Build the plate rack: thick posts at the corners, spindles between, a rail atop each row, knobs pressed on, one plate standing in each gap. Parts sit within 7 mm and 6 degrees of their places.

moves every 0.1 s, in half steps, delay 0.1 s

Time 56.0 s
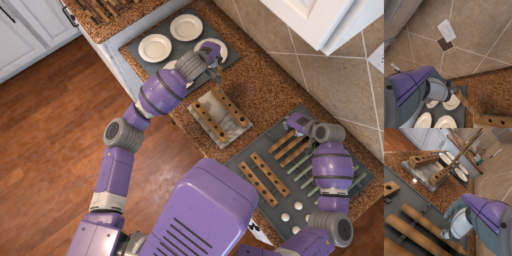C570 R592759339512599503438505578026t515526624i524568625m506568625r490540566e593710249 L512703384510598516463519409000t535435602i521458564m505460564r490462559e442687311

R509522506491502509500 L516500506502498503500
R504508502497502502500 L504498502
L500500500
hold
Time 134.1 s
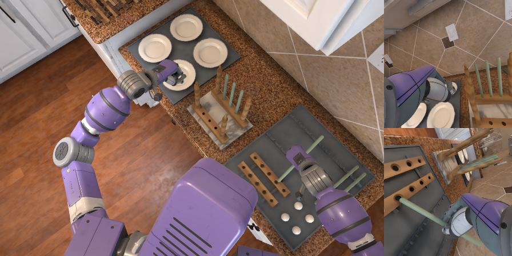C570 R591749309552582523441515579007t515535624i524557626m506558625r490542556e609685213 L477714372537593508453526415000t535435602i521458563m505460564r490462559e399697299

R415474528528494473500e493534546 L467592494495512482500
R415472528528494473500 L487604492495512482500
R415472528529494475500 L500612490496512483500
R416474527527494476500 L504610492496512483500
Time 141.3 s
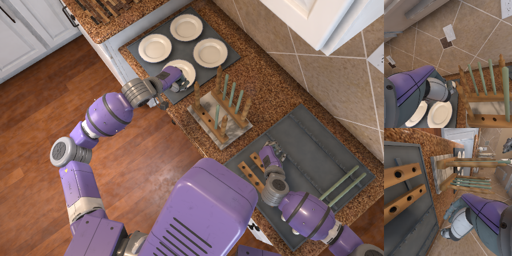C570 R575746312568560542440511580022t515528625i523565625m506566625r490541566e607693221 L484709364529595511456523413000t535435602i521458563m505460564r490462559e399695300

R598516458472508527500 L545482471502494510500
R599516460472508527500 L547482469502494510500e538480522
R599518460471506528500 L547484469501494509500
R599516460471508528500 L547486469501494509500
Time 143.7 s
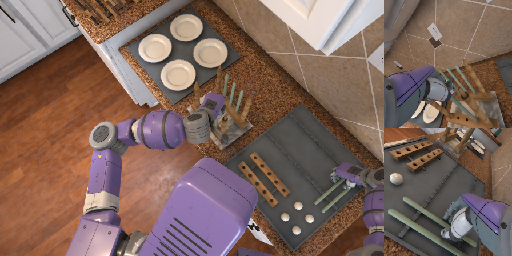C570 R636768288518596477441529576022t515528625i523565625m506566625r490541566e607691224 L513716343507598518465520409000t535435602i521458563m505459564r490462559e428693310

R500516503 L500554503
R500514500 L500544503
R500510500 L499542498i500501501m500501500
Li500501502
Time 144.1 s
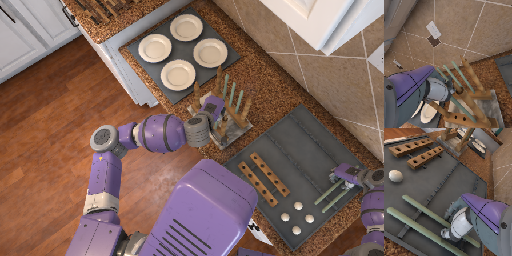C570 R636771287518596477441529576022t515528625i523565625m506566625r490541566e607693226 L514720343509598520465522409000t535435602i521457562m505459563r490462559e427698309

Lm500501501
Rt500504500i500497500m500497500
Rt500506500i500495500m500495500 Li500501503m500501502
hold
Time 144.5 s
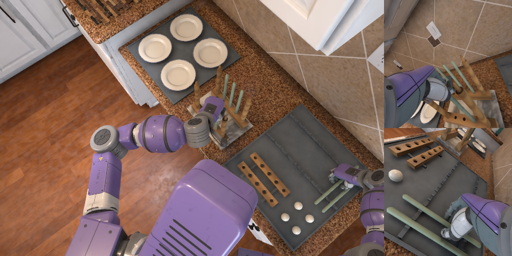C570 R636771288518596477441529576019t515530625i524564625m506564625r490541566e607693226 L514720343509598520465522409000t535435602i521458562m506459563r490462559e427698309

Rt500506500i500495500m500495500
Rt500505500i500495500m500495500 Li500501503
Rt500505500i500495500m501495500 Li500501504
Rt501503499i500499499m500499499 Lm500501502
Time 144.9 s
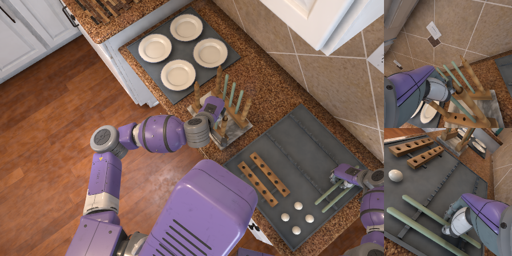C570 R636771288518596477441529576009t515535625i524559626m506559626r490541566e607693226 L514720343509598520465522409000t535435602i521458562m506460563r490462559e427698309

Rt501508497i499497498m500497498r500500499
Rt501512496i499495498m499495497r500500497
Lm499501502
R501500504t501512496i499494498m500494497r500500497 L497540502
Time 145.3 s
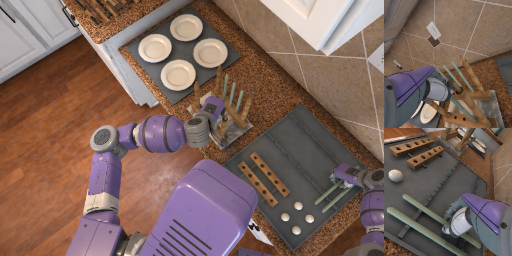C570 R636771287518596477441529576007t515536624i524559625m506559625r490541564e607693226 L514720343509598520465522409000t535435602i520458563m506460563r490462559e427698309

R501488504r500500497 L497522500
R499474506 L497498502e500486503
R486460508503500498500r500500497 L491462509496502501500e495470506
R468452510510496493500 L480430517498504497500e482462505
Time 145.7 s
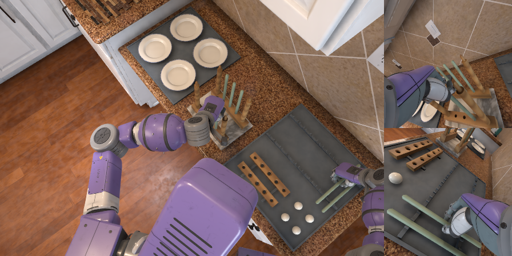C570 R635768288518596478441529576007t515537624i524558625m507559625r490541561e607692225 L513719343507598518464519409000t535435602i520459565m505461565r490462559e427697309

R442454519518494485500r500501497 L456428528498506490500i500500499m501499499e454470498
R417462529527492479500 L432444546497508485500
R402470535530490476500 L414472558496512483500
R400470536529490479500r500501498 L411492561496514483500i500499499
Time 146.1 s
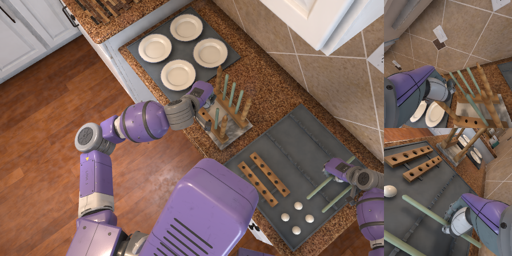C570 R623759294531595493441525577007t515537624i524558625m507559625r490542558e609685214 L503706350516598515461520410000t535435602i520459564m506460564r490462559e418691308

R399470534531490478500 L409512562496512481500
R401472533531490478500 L412526559496512481500
R400472536531490478500 L411538558496512481500
R403472536530490476500 L416544554497512482500
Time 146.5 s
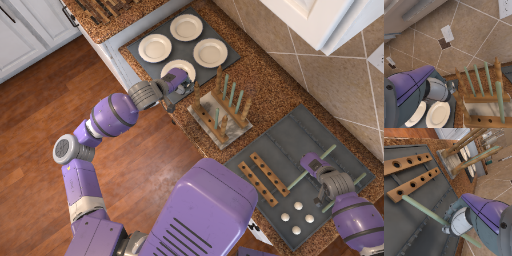C570 R602752302546587516439518577007t515537624i524558625m507559625r490542556e609682208 L485709363530595510455523414000t535435602i520458564m506460564r490462559e401694301

R402472535530490476500 L431560544497512482500e461520469
R405472535530490476500 L454572528497512482500
R406474537530490476500e497532551 L475592513495512482500
R409474537532490475500e493540559 L491602501495512482500
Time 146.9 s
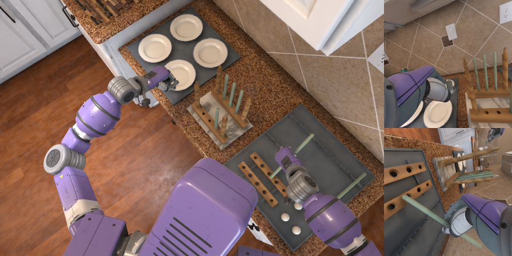C570 R582745310558572538436512576007t515537624i524558625m507559625r490542556e609686213 L472722371543590504451527417000t535435602i520458564m506460564r490462559e392699294

R406472537533490477500 L501612494497512482500
R407474534531490478500 L501610492498512484500
R405472532532490475500 L503592490498510487500
R404474526532490475500 L504566495498508490500
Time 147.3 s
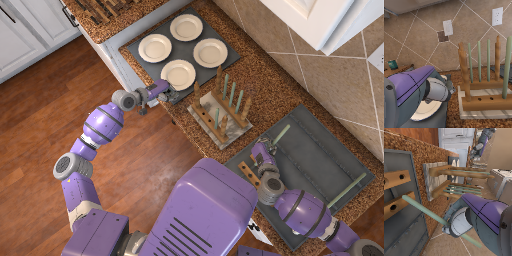C570 R562739318565551556432506573007t515537624i524558625m507559625r490542556e606696226 L472744369554584497448531421000t535435602i520458564m506460564r490462559e394711290

R402478513532490475500e453566569 L503534498
R402480503530490476500e447564564
R401480494530490476500e441564559
R401484491530492476500e433564554 L499500498
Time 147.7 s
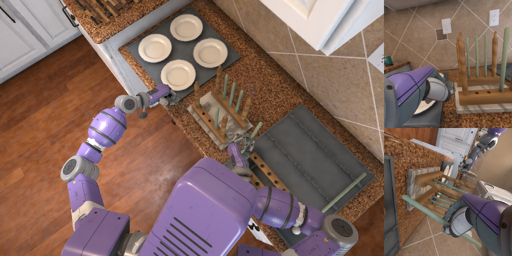C570 R541733321567525570428502569007t515537624i524558625m507559625r490542556e596710241 L473751369557582495447532422000t535435602i520458564m506460564r490462559e397717288

R400486500527494479500e424560559
R404488516522498482500e416550562
R408492540514504488500e405540567
R414496558507508493500e399528569
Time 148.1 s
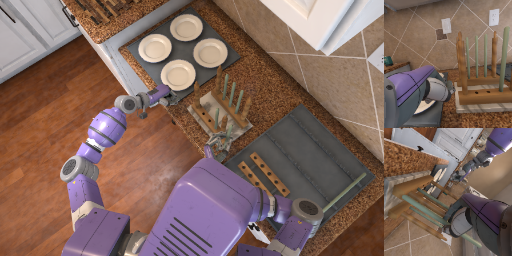C570 R520729323567502574426500567007t515537624i524558625m507559625r490542556e580723254 L473751369557582495447532422000t535435602i520458564m506460564r490462559e397717288

R414500573502512496500e391518567
R419500579500514500500e391508560
R435500578501514502500e402498549
R454504574500514500500
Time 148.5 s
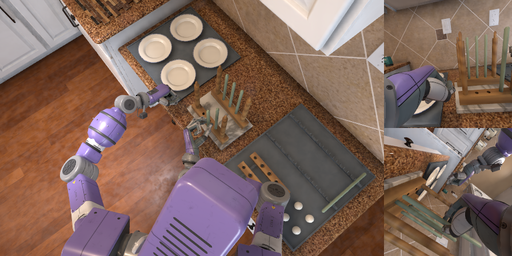C570 R503729338574499567433500574007t515537624i524558625m507559625r490542556e558727268 L473750369557582495447532422000t535435602i520458564m506460564r490462559e397717288

R490508563498514501500
R521510551498512501500
R535510536498510501500
R533508523500506500500
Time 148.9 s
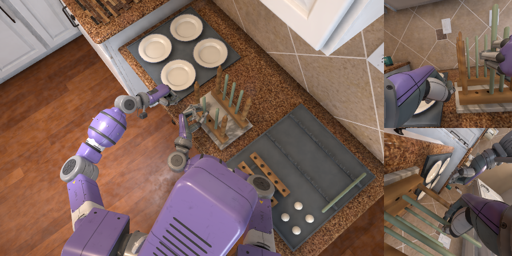C570 R502730350581499559441501581007t515537624i524558625m507559625r490542556e546726273 L473751369557582495446532422000t535435602i520458564m506460564r490462559e397717288

R524504513500504500500
hold
hold
hold
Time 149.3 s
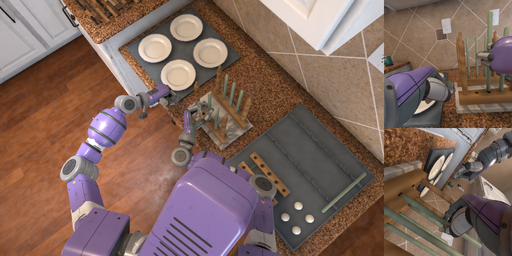C570 R506731352582499557443501582007t515537624i524558625m507559625r490542556e547726273 L473751369557582495447532422000t535435602i520458564m506460564r490462559e397717288

R503504500500500503500
R504508499
R504512499
R502512499
R500512500
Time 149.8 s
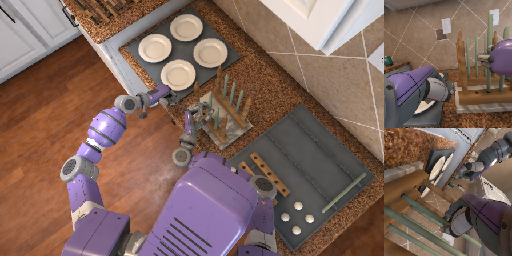C570 R507733352582501557443500582007t515537624i524558625m507559625r490542556e547726273 L473751369557582495447532422000t535435602i520458564m506460564r490462559e397717288

R500512500
R500508500
hold
hold
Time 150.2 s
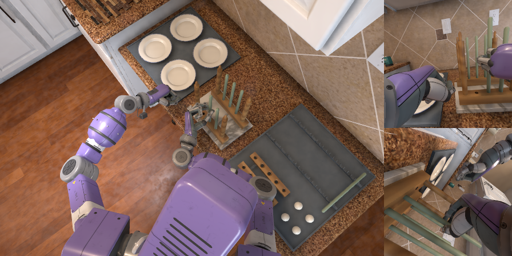C570 R507734352582500557443500582007t514537624i524558625m507559625r490542556e547727272 L473751369557582495447532422000t535435602i520458564m506460564r490462559e397717288

R500502500t502506498i500497499m500497499
Rt501500500i500499500m500499500
R500500500t500499500i500501500m500501500
Rt500499500i500502500m500502500
Rt500498500i500503500m500503500
R499500498t500498500i500503500m500503500 L500498500
R486498490t500496500i500503500m500503500 L500490503501498502500
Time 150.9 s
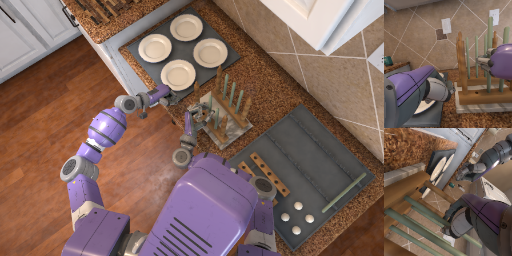C570 R507734352582501557443500582012t514534625i524561625m507561625r490542556e547727272 L473751369557582495447532422000t535435602i520458564m506460564r490462559e397717288

R472496481500498500500r500499505e488500504 L500478503501496504500
R455502468500490500500t501497500e490504500 L500462503502496506500
R456508458502482499500t501499500r500500506e501510492 L500450503501494509500
R493510441500480497500r500499505e542512476 L498444504501494509500
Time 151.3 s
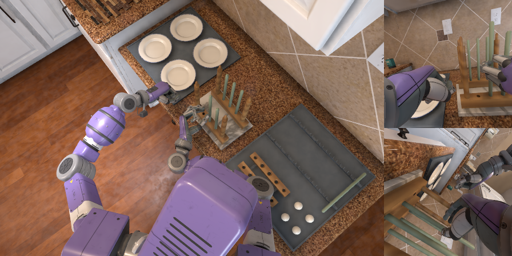C570 R500734347579500561439500579018t514530625i524563625m507563625r490541560e545727272 L473745369554584497447531421000t535435602i520458564m506460564r490462559e395714289

R544504430500484497500r500499505e584506463 L498446504502494510500
R572502422500484500500e606500450 L500446503502492510500
R584500419500486500500e615492441 L500444503502492510500
R586500427497488502500e610482437 L498446504501494509500
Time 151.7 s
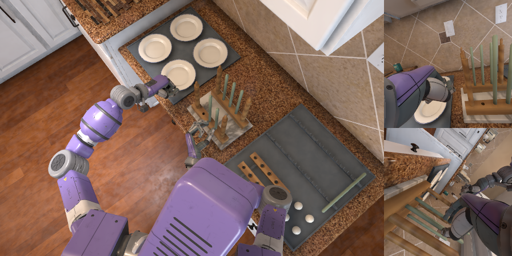C570 R508735333571500571429500571018t515530625i524563625m507564625r490540566e560729265 L472733370547588502450529418000t535435602i520458564m506460564r490462559e392707291

R590504437493492505500t500498500i500502500m500502500e605472431 L499446506502494510500
R597506456490496510500e598460431 L501444504502494510500
R603510476483500514500e589450435 L502446503502492510500
R605514497477506519500e580442444 L506452501501492509500
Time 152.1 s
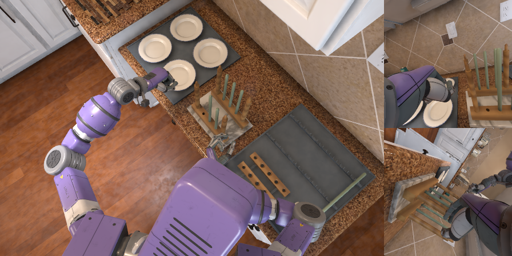C570 R527736321566508575425501566022t515528625i524565625m507565625r490540566e582723251 L471722371541591505452526417000t535435602i520458564m506460564r490462559e392700293

R607514506473510521500e568436447 L512456496501494509500
R607514503472510522500e562432442 L524462488502494510500
R609516494470510524500e559426434 L533468481502494510500
R604516478470510524500e551426427 L540476477502494510500
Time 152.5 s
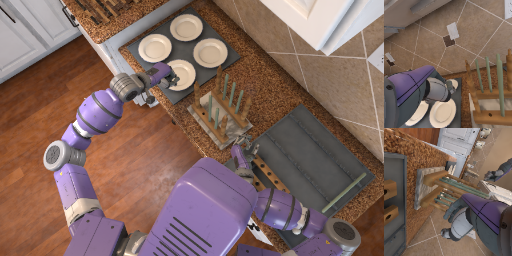C570 R550741321567532567429503570022t515528625i524565625m507565625r490540566e598710239 L475713370534594509454524414000t535435602i520458564m506460564r490462559e393696296

R601512466472510522500e542426421 L544478476502494510500
R602514457470510524500e535424414 L546480475502492510500
R600514454470508524500 L546478475502492510500
R603516452469510522500 L546478475502494510500
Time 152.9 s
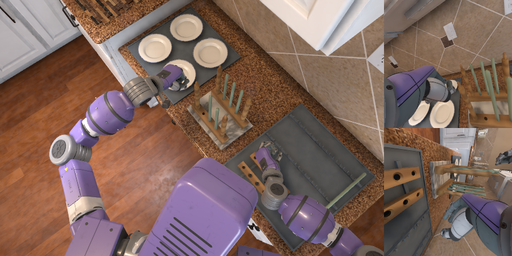C570 R571745313564556552433507574022t515528625i524565625m507566625r490540566e607694222 L483708365526596512457523413000t535435602i520458564m506460564r490462559e398693300

R603516452469510522500 L546480475502494510500
R601516453470510524500 L546482475501494509500e539480521
R597516454470510524500 L545484473501494509500e541478520
R599516453470510524500 L546492472502494510500
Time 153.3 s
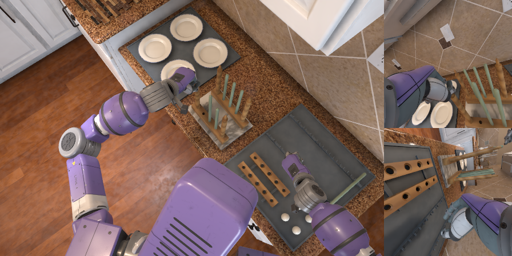C570 R593749302556575534437513576022t515528625i524565625m507566625r490540566e609681206 L493704360519597514460521411000t535435602i520458564m506460564r490462559e407690305

R603516452470510524500 L549498473502492510500
R601516453470510524500 L549500473502492510500
R601516453468510525500 L546504472502494510500
R597518454470510524500 L537504479501496509500
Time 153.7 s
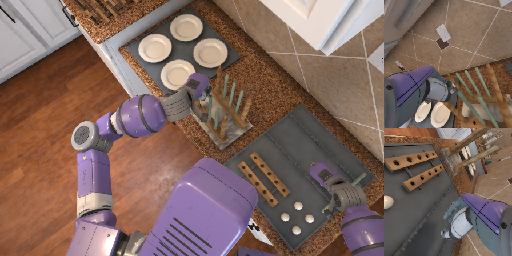C570 R614752291544589512440519577022t515528625i524565625m507566625r490540566e608677200 L503704354511598517463520409000t535435602i520458564m506460564r490462559e417688309

R598518455470510524500 L526504484502496506500
R594524460470508524500 L514502492
R587530468472508522500
R567542487475508520500
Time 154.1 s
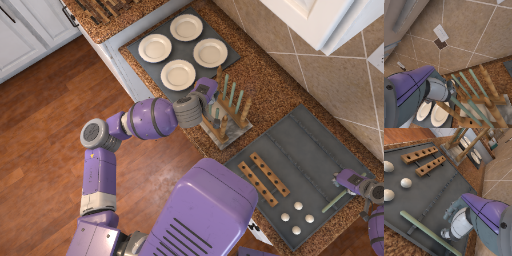C570 R634757281528595490441526576022t515528625i524565625m507566625r490540566e609680205 L507704351507598518464520409000t535435602i520458564m506460564r490462559e424687310

R544550503479508515500
R520534508487504506500
hold
hold
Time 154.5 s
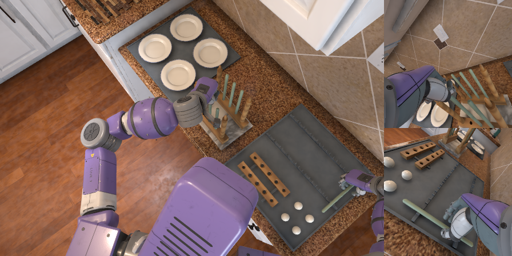C570 R642765281518596477441529575022t515528625i524565625m507566625r490540566e608689220 L507704351507598518464519409000t535435602i520458564m506460564r490462559e424687310

hold
hold
hold
R500504500 L499514498
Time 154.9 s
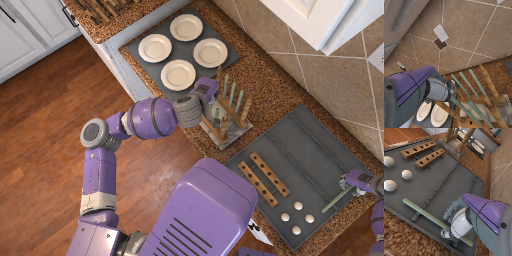C570 R642765281519596477441529575022t515528625i524565625m507566625r490540566e608689220 L507704351507598518464520409000t535435602i520458564m506460564r490462559e424687310

R500508500 L497530500497500500500
R500512500 L497544500
R500514500 L498550501e489520495
R500516500e499500506 L500554500
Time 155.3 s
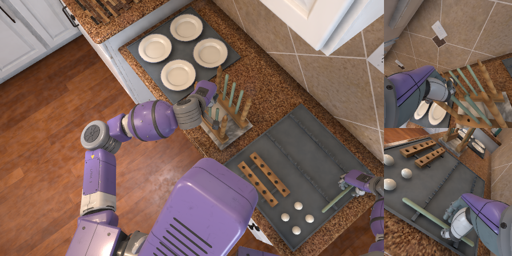C570 R642766281519596477441530575022t515528625i524565625m507566625r490540566e608690221 L507711351507598517464518408000t535435602i520458564m506460564r490462559e423690310

R500516500 L500554500
R500516500 L502560499
R500516500498502501500 L500556500i500501500
R501512502 L500544500
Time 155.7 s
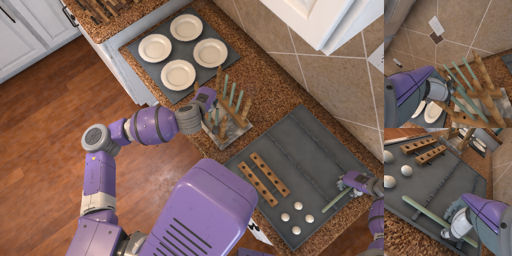C570 R642770280519596477441530575022t515528625i524565625m507566625r490540566e608690222 L507720351508598518464520409000t535435602i520458563m506460564r490462559e422695309

R501510502 L497542500m499500500
L497542500
hold
Li500501502m500501501
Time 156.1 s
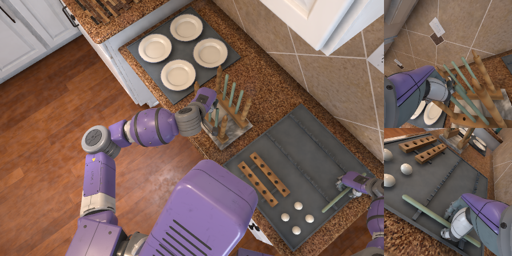C570 R642771280518596476442530576022t515528625i524565625m507566625r490540566e607691223 L507720351509598520465522409000t535435602i520458562m505459563r490462559e421696308

Rt500506500i500495500m500495500 Lm500501502
Li501501502
Rt500506500i500495500m500495500
Rt500505500i500495500m500495500 Li501501502
Rt500505500i500495500m500495500
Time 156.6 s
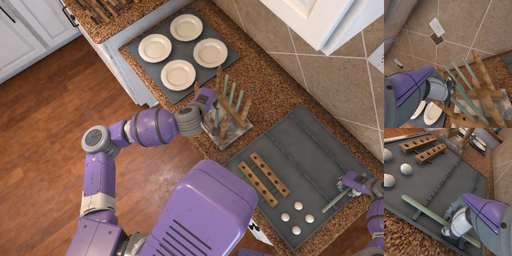C570 R642771280518596477442530576012t515533625i524561625m507561625r490540566e607691223 L507720351509598520465522409000t535435602i521458563m505460563r490462559e421696308

Rt500503500i500499500m500499500 Li500501503
Rt501505498i499498499m499498498 Lm500501502
Rt501509496i499496498m499496497r500500498
Rt501512496i499494498m499494497r500500497
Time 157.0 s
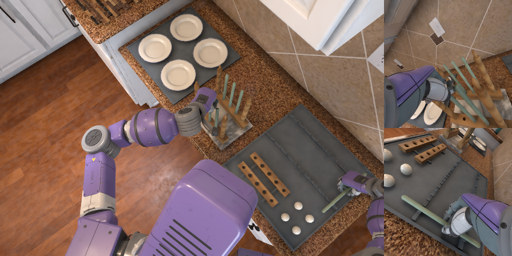C570 R642771280518596477442530576009t515535625i524559626m507559626r490540566e607691223 L507720351509598520465522409000t535435602i521458563m506460563r490462559e421696308

Rt501511496 Lm499500502
R500494503r500500497 L498534501
R500482503r500500497 L498516501
R493468507502498499500 L495488503
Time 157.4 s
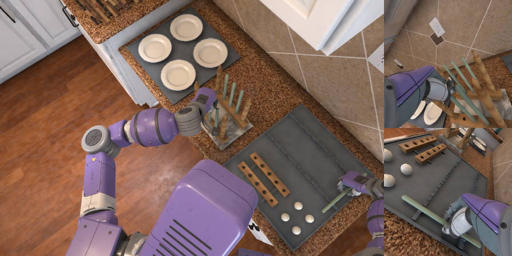C570 R642771280518595476442530576007t515536624i524559625m506559625r490541563e608691223 L507720351508598520465521409000t535435602i521458563m505460564r490462559e421696308

R479454512507498495500r500500497 L490452507496502501500e496468505
R455452519515496490500 L476426514498504494500i500501500e478458503
R426460527522492482500 L451430525498506490500i500499499m501500499
R406468537527490479500r500501498 L433454537497510485500
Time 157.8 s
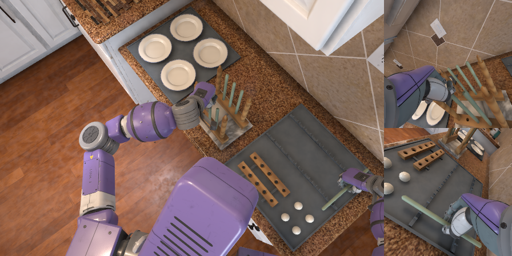C570 R638762283522596482442528576007t515536624i524559625m506559625r490541559e609686215 L505712353509598517463519409000t535435602i521459565m505460565r490462559e420691309

R400470541529490479500 L423478547497512482500
R400472541529490479500 L417504549496514481500
R395472542531490478500r500501499 L411522551496514481500
R397472541531490478500 L416538547496512481500
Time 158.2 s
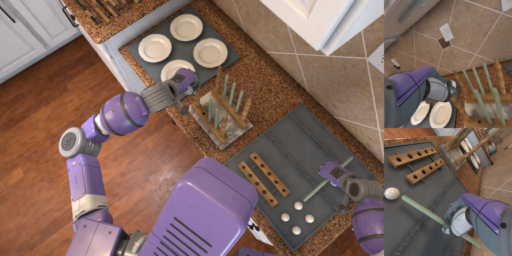C570 R618756292539592503441522577007t515536624i524559625m506559625r490542557e609680205 L490706361522597513458521412000t535435602i521458564m506460564r490462559e404691304

R400474541531490478500 L424548541496512481500
R400474541530490476500 L438560534496512481500e459524466
R400474541530488476500 L455574522496512481500e472528471
R403474544530490476500 L474586511496512481500
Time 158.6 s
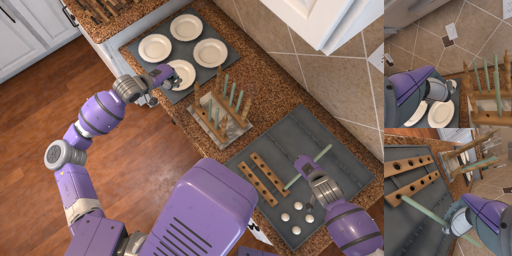C570 R597749301552581526438516577007t515536624i524558625m506559625r490542556e609680205 L475715370536593507453525415000t535435602i521458564m506460564r490462559e393696296

R402474545533490477500 L490600500496514481500
R403474544533490477500e494546565 L501604494497514482500
R405474542530490476500e490550576 L504606492496512483500
R403472544532490475500 L503594493496510483500
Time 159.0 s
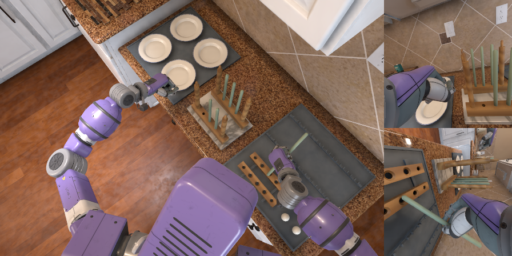C570 R577743311562564546435509575007t515536624i524558625m506559625r490542556e608688216 L472735370549587501449529419000t535435602i521458564m506460564r490462559e392706291

R402474542532490475500 L503572493498510487500
R403476532530490476500 L502542496500506493500
R398476523530490476500
R398478511532490475500e446566572
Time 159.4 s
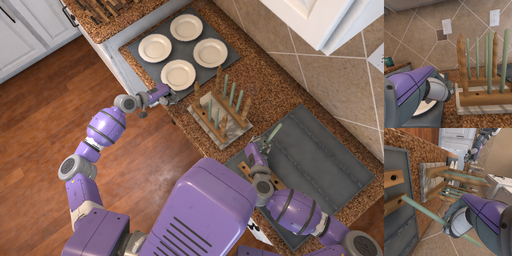C570 R556737320567540562430504572007t515536624i524558625m506559625r490542556e603702233 L473750369557582495447533422000t535435602i521458564m506460564r490462559e396716289

R394480499532490475500e440564567
R396482498528490478500i498494498r500501499e435560560
R395484503525490480500e428558561 L500502500
R402486520520492483500e427544559
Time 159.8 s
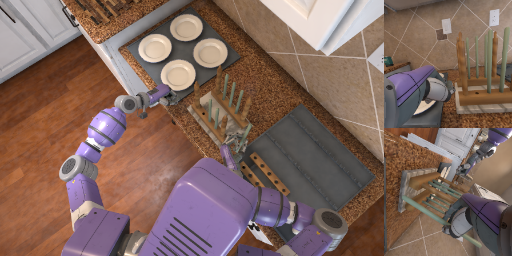C570 R534731321567514573426501567007t515536624i524558625m506559625r490543556e590716247 L473750369557582495447532422000t535435602i521458564m506460564r490462559e396716289

R406492537515492490500e427530559
R413496554508490494500e429516560
R412500567503490498500e429508560
R417500573500492500500e429502555
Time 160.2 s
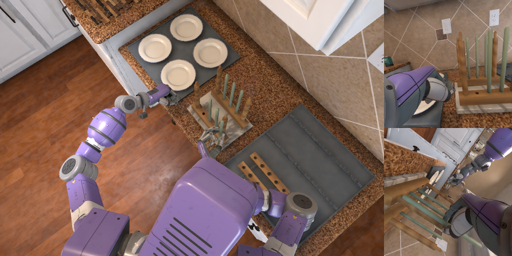C570 R514729329563500578422500563007t515536624i523559625m506559625r490543556e575723260 L473751369557582495447532422000t535435602i521458564m506460564r490462559e396716289

R420500574498492501500t500510497m500496499e430496550
R431502573498492501500e437494542
R452504571e448490534
R482506569500500500500e466488524
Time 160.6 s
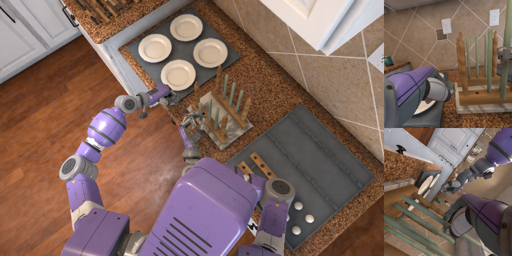C570 R497729344559499581419500559007t514536624i523558625m506559625r490543556e559723271 L473751369557582495447532422000t535435602i521458564m506460564r490462559e396716289

R513508564500506500500e483488514
R531510554498508501500
R532508539498506501500
R522506524498504501500
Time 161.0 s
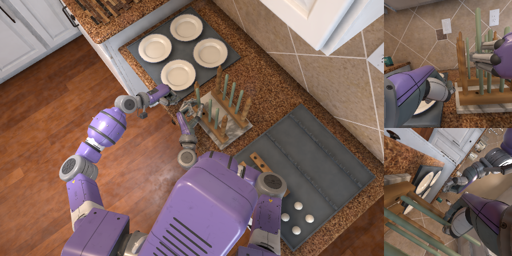C570 R497730357562499579421501562007t514536624i523558625m506559625r490543556e554721275 L473751369557582495447532422000t535435602i521458564m506460564r490462559e396716289

hold
R504502502
hold
hold
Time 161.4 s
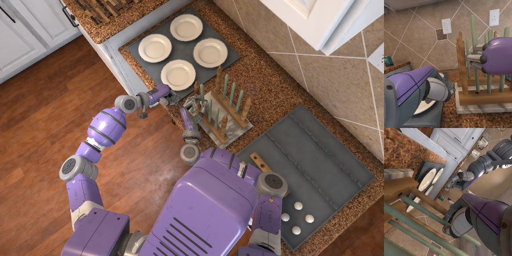C570 R500731360563500578422501563007t514536624i523558625m506559625r490543556e555720275 L473751369557582495447532422000t535435602i521458564m506460564r490462559e396716289

R500500500
hold
R502504499505500504500
R502506496509500506500
R500510497
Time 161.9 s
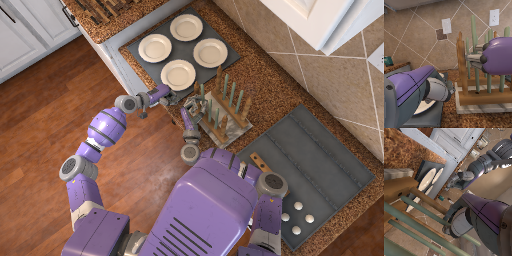C570 R500731360563500578422499563007t514536624i523558625m506559625r490543556e555721274 L473751369557582495447532422000t535435602i521458564m506460564r490462559e396716289

R500510500
R500514500
R500512500
Rm500495498
